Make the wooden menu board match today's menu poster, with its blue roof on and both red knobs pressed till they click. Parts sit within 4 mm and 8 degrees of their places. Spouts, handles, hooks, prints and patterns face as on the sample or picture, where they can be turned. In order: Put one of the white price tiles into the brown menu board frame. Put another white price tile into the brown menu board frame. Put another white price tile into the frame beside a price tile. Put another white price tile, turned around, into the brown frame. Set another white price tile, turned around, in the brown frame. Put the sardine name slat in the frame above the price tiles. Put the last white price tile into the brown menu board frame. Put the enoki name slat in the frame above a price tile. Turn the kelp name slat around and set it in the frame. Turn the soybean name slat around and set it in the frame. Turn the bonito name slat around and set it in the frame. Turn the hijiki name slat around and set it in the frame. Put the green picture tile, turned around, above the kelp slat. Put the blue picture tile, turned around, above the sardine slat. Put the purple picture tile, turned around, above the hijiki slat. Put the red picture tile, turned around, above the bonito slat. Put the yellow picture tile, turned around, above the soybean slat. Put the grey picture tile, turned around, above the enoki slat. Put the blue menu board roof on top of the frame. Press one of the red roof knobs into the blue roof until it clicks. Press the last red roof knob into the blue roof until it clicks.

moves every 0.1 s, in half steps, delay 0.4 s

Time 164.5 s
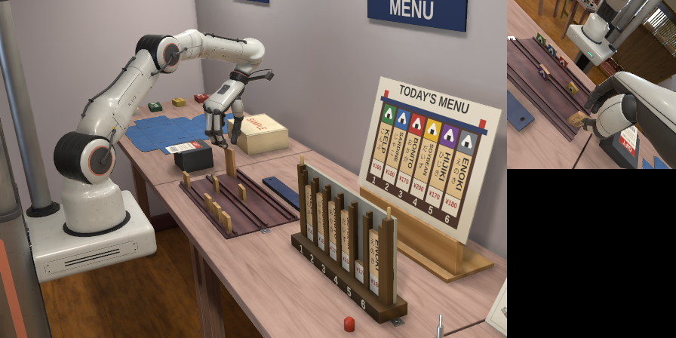C521 R471652716501600500422501437021t521546676i533589678m509588678r486557593l470556585e432567659

R499506497t500506500i500495500m500495500
R499500497t500506500i500495500m500495500
Rt500504500i500495500m500495500
Rt500505500i500495500m500495500
Rt500500499i500494500m499500500
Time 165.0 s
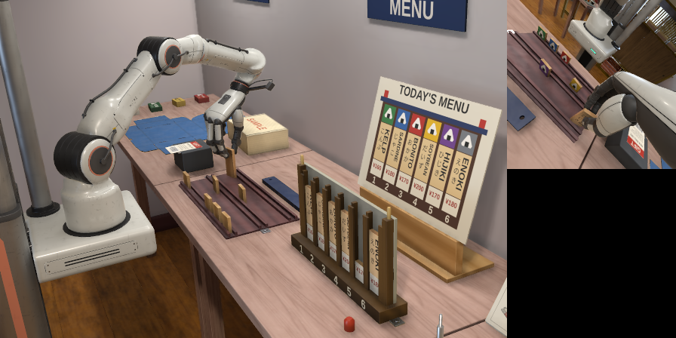C521 R471659716501600500422501437015t522549677i533586678m509584678r486557593l470556585e433569660

R499494497t500506498i500498499m500498499l500500499
R499476497500498500500t501513496i499497498m500495497r500500496l501500496
R500454491500496500500t502518494i498496497m500493496
R505442466500486500500t502515495i498494497r500500496l501501496
R515442437500474500500i499492498m499492497r500500496l501501496
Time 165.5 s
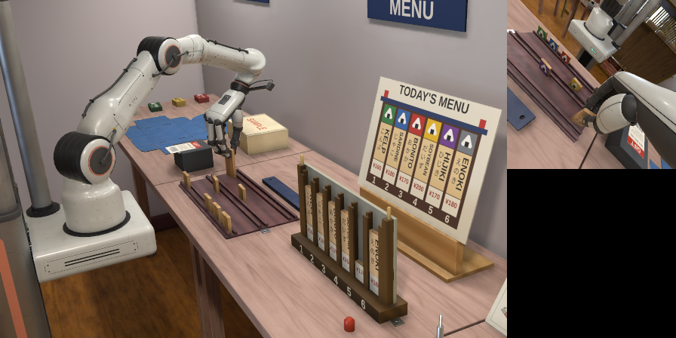C521 R471659716501600500422501437008t521551677i534579679m509580678r486557593l470556585e433569660

R519450421499468502500r500500496
R519458412497464501500t501514496r500501496l500501497
R520464410497462501500i498492497r500501496l500501497
R521462409497462501500
R520464410496462500500t501515495r499501496l500501497
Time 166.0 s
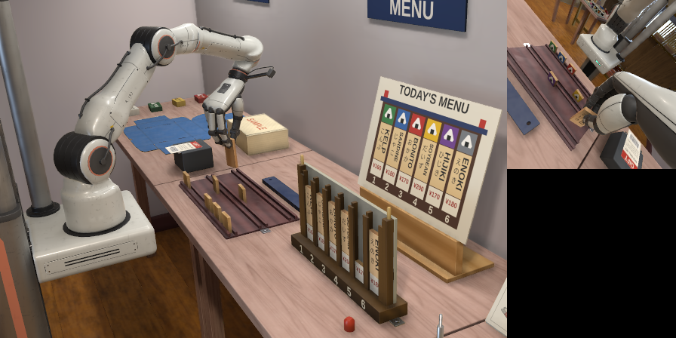C521 R473647707501600501432502427005t522554676i534581678m509580678r486557587l470557578e430561655

R521464409496462500500
R520462410496462500500
R520462410496462500500i499493497r500502499l500501499
R520464410497462498500
R521464409498462499500
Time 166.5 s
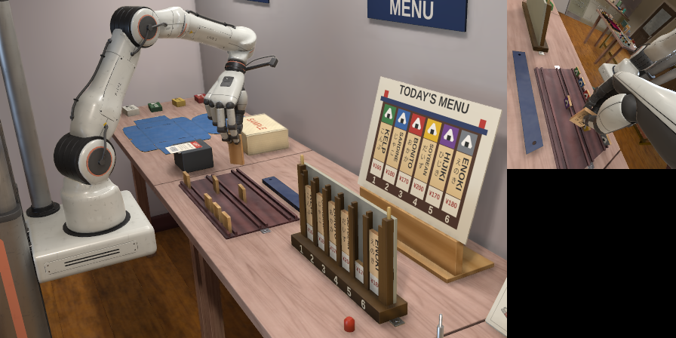C521 R479637684500600502462501408005t521554677i533580678m509580678r486558581l469558574e423546641

R521462409497462501500
R520462410496462500500r499501499
R520462410497462498500
R521464413497462498500
R523462410497462498500
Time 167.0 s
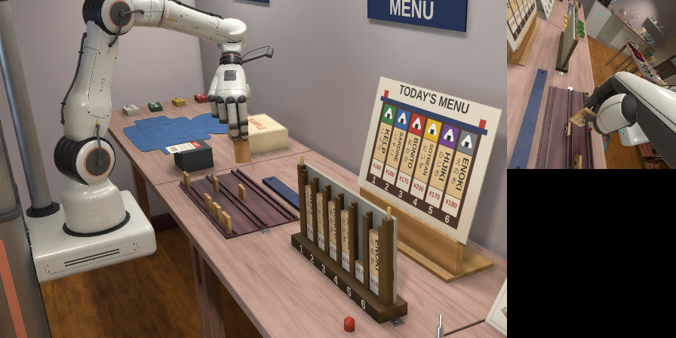C521 R485627660499600501497501400005t522554676i534580678m509580678r486560580l469560572e412535624

R521464413498464499500
R521464413498464499500
R522464411499462497500
R524466412497462496500
R525470413497462496500
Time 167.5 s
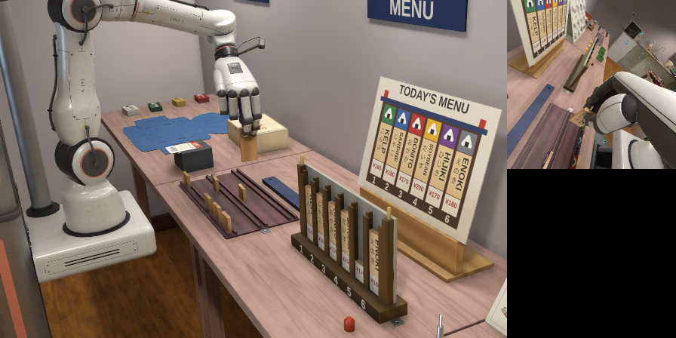C521 R491617637499600500532500405005t522554676i534580678m509580678r485561579l469560572e397529607

R530474414499462497500
R533476413499462497500
R536478415497462496500
R538482416497462496500
R541486415499462497500
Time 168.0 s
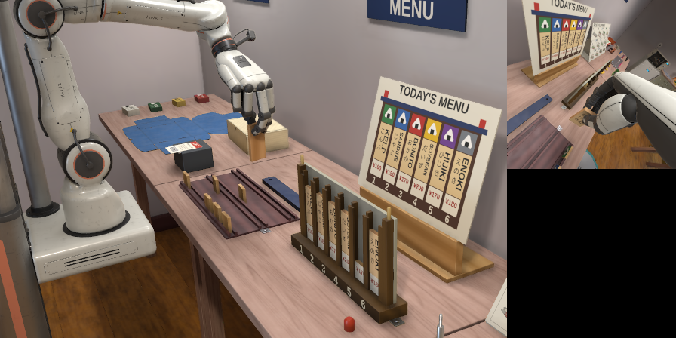C521 R497608614500600500564500423005t522554676i534580678m509580678r485561579l469560572e380529596

R542488416500464496500
R547492416498464495500
R548494419498464495500
R549498420498464495500
R549498420498466495500
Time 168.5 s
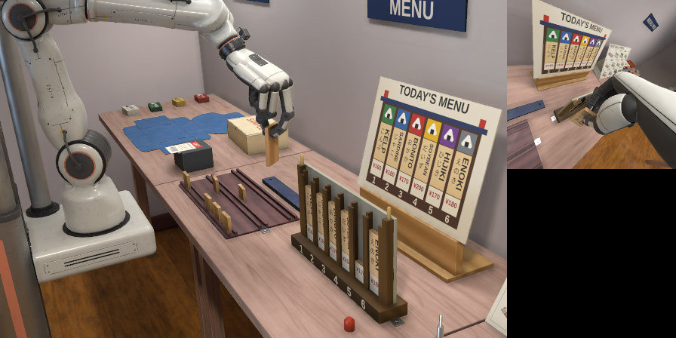C521 R507604591499600500587501451005t522554676i534580678m509580678r485561579l469560572e373530599

R550500418500466496500
R550500418500464496500
R553500417500464496500
R553500417500464496500
R553502417501464498500
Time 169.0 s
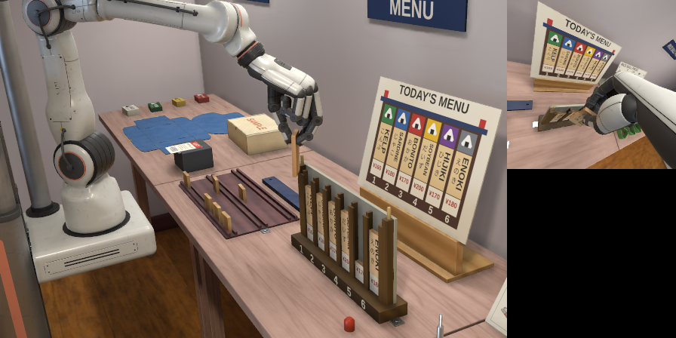C521 R521603567501600499599499486005t522554676i534580678m509580678r485561579l469560572e390528600

R550502418501464498500
R553504422499464497500
R554504427500466496500
R551508441499472497500
R543510460501480498500
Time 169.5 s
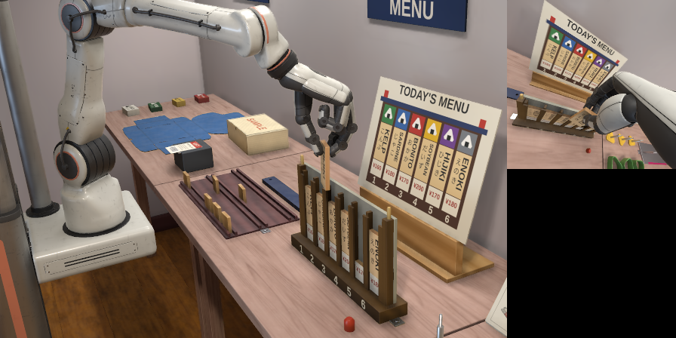C521 R534604547501600500598499518005t522554676i534580678m509580678r485561579l469560572e409531589

R526508482501490498500
hold
hold
hold
hold
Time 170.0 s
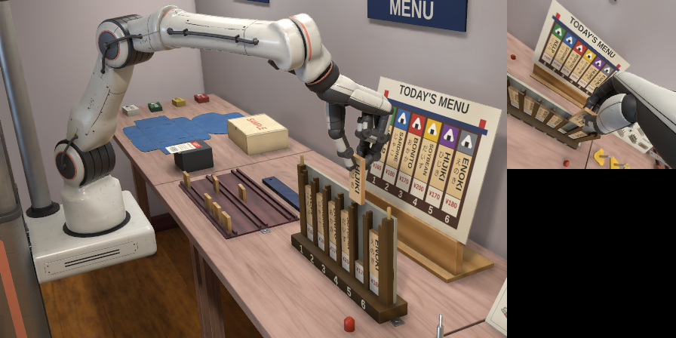C521 R547606532502600501590498543005t522554676i534580678m509580678r485561579l469560572e431545571

R499498502
R498496503
Rt501514496m499491496
R498496503
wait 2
R500502504497500501500
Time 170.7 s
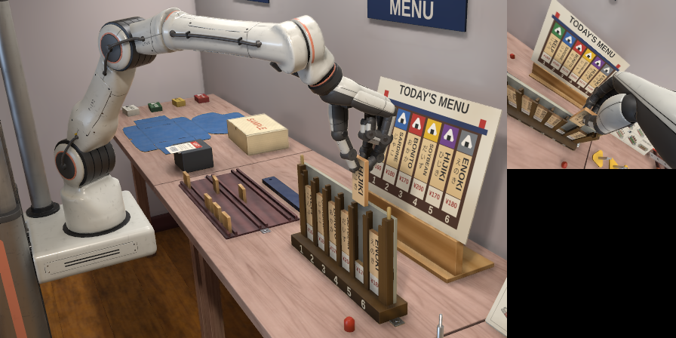C521 R548606532503600501590497543005t522554676i534580678m509580678r485561579l469560572e433546570

R502504505495500502500
R502506505
R499508502
R499514502
R498520503
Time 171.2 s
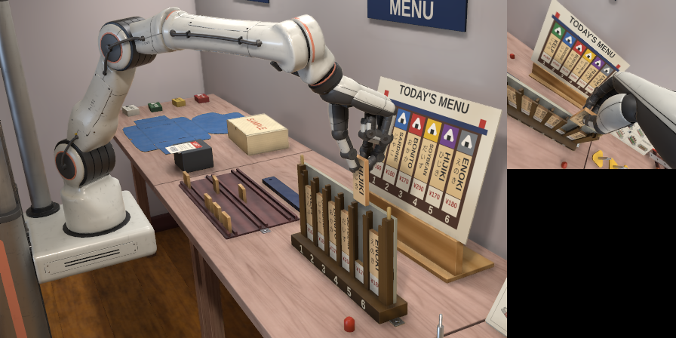C521 R548606532503600500590498543005t521554677i534580678m509579678r485561579l469560572e433546571

R496520503
R497516501
R497506501
hold
hold
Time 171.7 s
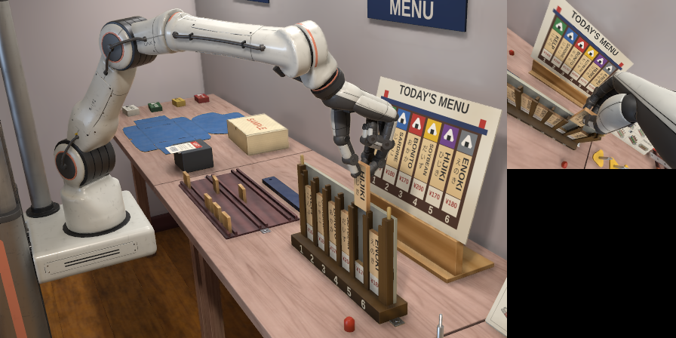C521 R549610533502600498590499543005t521554677i534580678m509579678r485561579l469560572e433546571

hold
hold
R497512501
R497526501
R499534502
R498532503
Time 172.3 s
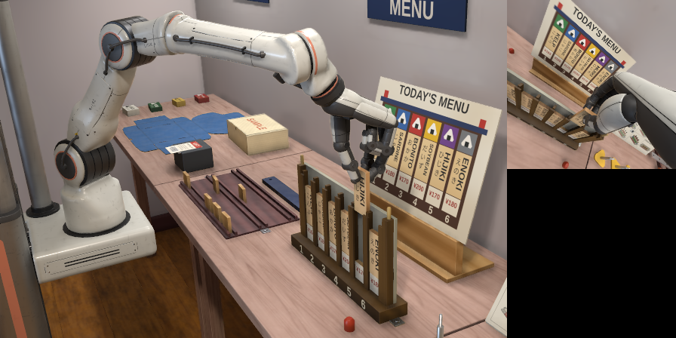C521 R549613532502600498590499543005t521554677i534580678m509579678r485561579l469560572e433546571

R496530503
R496528503t501511497i499495499m500494497
R497518501t500504499i500498500m500498499
Rt500499500i500501500m500501500
R497500501t500499500m500501500
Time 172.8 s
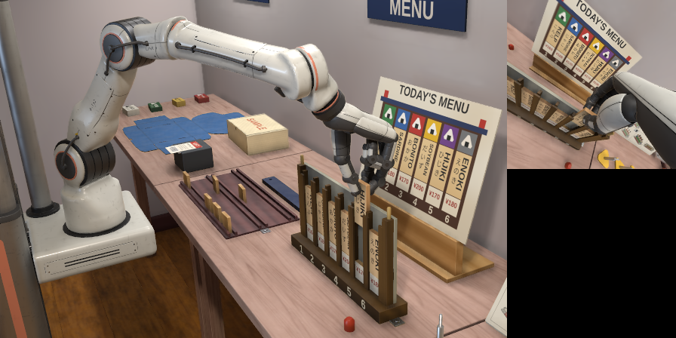C521 R549621533502600498590499543005t521554677i534580678m509579678r485561579l469560572e434546571

Rt500499500i500502500m500502500
Rt500498500i500503500m500503500
Rt500494499i500507500m500506500r500499502l500499502
Rt500491499i500510500m500511500r501496504l500500504
Ri500506500m500512500r500498508l501498505
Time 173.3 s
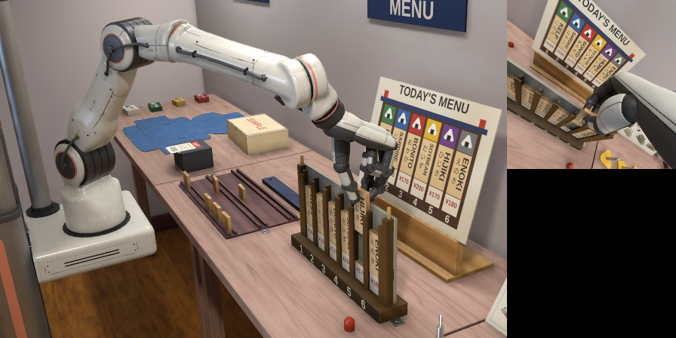C521 R549624533502600499590499543008t521551677i534581678m509581678r485561579l469560572e434546571

Rm500505500r500499506l502497508
Rt500499500m500499500r500500504
R497494501500502500500r500500503l500500502
R497486501500508500500r500500503l500500503
R496476503500516500500r500500503
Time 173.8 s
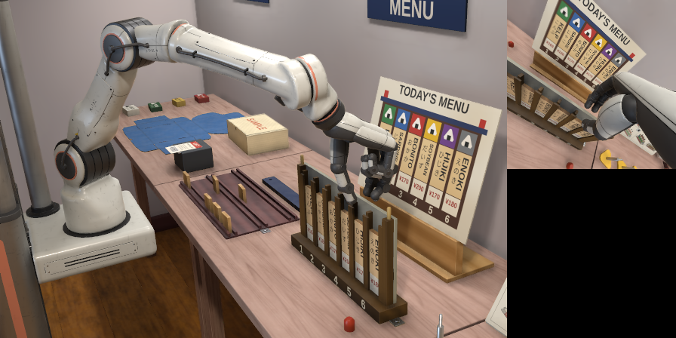C521 R549624533502600498590499543028t521542676i534591678m509593678r486557586l469558577e434546571

R492468510500526500500r500500503
R486468517498532499500r500500503l501499501
R474476529498534499500
R465488538499536502500
R461496545499536502500
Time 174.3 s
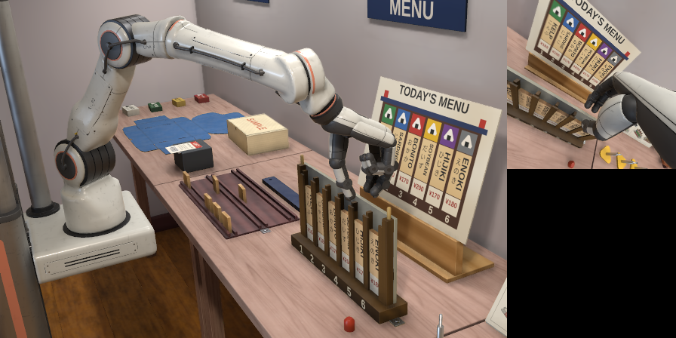C521 R549621533502600499594499535028t521542676i534591678m509591678r486557591l469556584e432545572

R461500545499536502500
R461500545499536502500
R461502545499536502500
R462504543499536502500
R462506543499536502500
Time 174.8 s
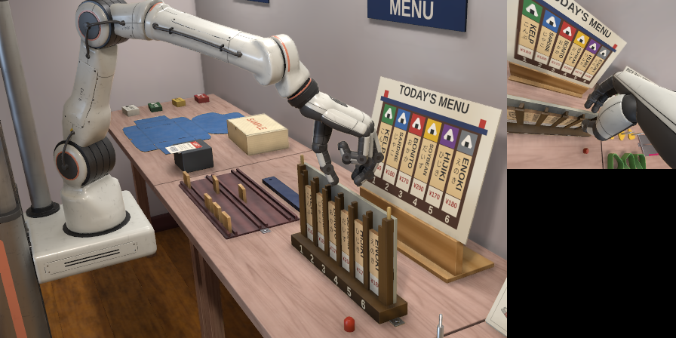C521 R541617542501600498600499502028t521542676i534591678m509591678r486557594l470555585e419535584

R465506542499536502500
R465506542501536503500
R465508542501536503500
R463510541499536502500
R464510540499536502500
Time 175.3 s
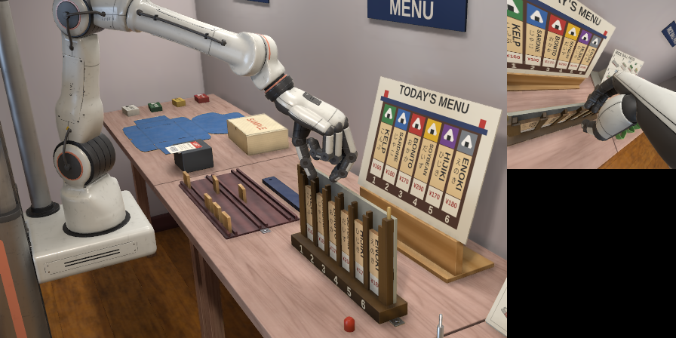C521 R531618553500600498595499467028t521542676i534591678m509591678r486557594l470555585e404530594

R467510539501536503500
R467512539501536503500
R467514539501536503500
R466514536500538504500
R466514536500538504500
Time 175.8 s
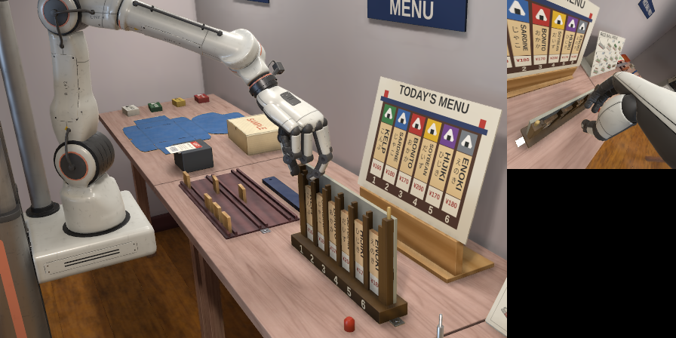C521 R522621564501600499578499437028t521542676i534591678m509591678r486557594l470555585e395529599

R466518536501538503500
R468518537501536503500
R468518537501536503500
R468516537501536503500
R466518536501538503500
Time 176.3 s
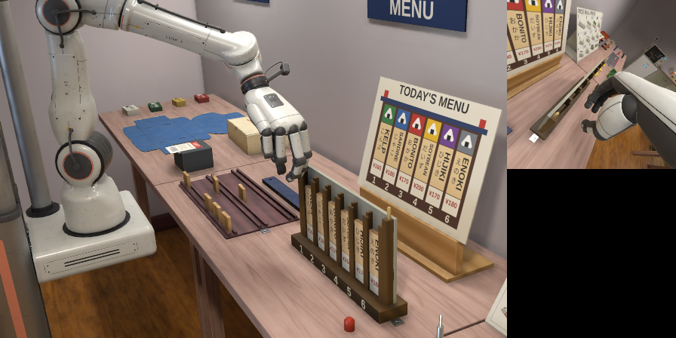C521 R513624575500600499552499415028t521542676i534591678m509591678r486557594l470555585e392529600

R469520535503538504500
R469520535503538504500
R469520535500538504500
R468522537501536503500
R469524535503536504500
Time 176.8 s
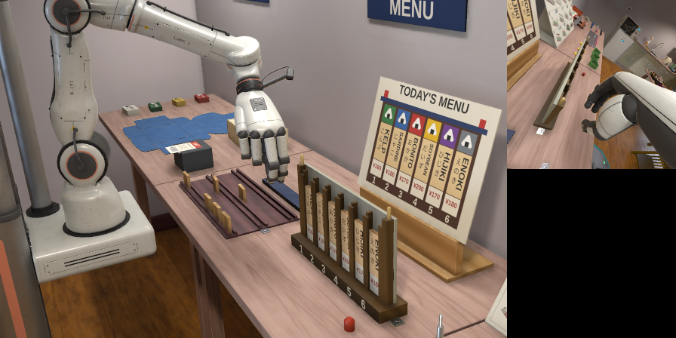C521 R504629585501600499520499402028t521542676i534591678m509591678r486557594l470555585e396529601

R469522535503538504500
R469522535503538504500
R469524535501538503500
R469526535502536501500
R469526535502538501500
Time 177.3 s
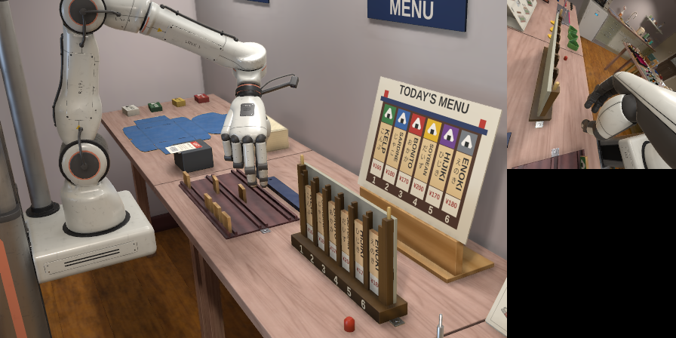C521 R496635594501600499485499401028t521542676i534591678m509591678r486557594l470555585e403530604

R470524534503538502500
R472524535503536502500
R470526534501536503500
R469526535501538503500
R470528534502538501500
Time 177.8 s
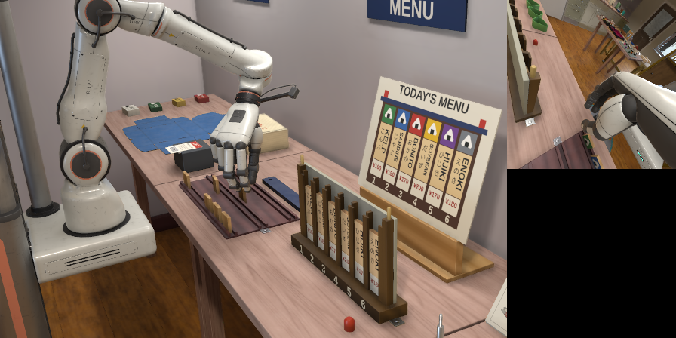C521 R488642604501600499452500412028t521542676i534591678m509591678r486557594l470555585e410531607

R470526534502536501500
R471526532503536502500
R474526531504534500500
R475524528503532499500
R480518523502526501500
